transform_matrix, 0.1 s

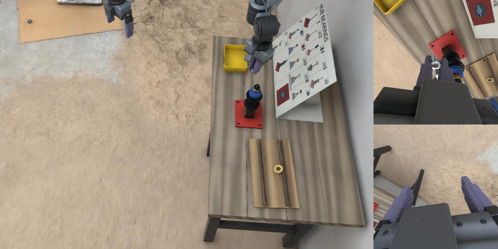R 578 -93 1096, 0 0 -100, 0 -100 0, 94. L 311 347 1020, 0 0 -100, 3 100 0, 17. Base. Camera 1227 813 2153, -41 -35 -84, -70 72 5
right matrix: 1.000 0.000 -0.001 0.578 0.000 -1.000 -0.001 -0.093 -0.001 0.001 -1.000 1.096; gripper: 0.094
left matrix: -0.999 0.034 -0.001 0.311 0.034 0.999 -0.003 0.347 0.001 -0.003 -1.000 1.020; gripper: 0.017
base: 0.000 0.000 0.000

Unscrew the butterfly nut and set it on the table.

right matrix: 1.000 0.000 0.000 0.579 0.000 -1.000 0.000 -0.093 0.000 0.000 -1.000 1.096
left matrix: -0.910 0.414 -0.002 0.301 0.414 0.910 -0.002 0.336 0.001 -0.003 -1.000 0.993; gripper: 0.000
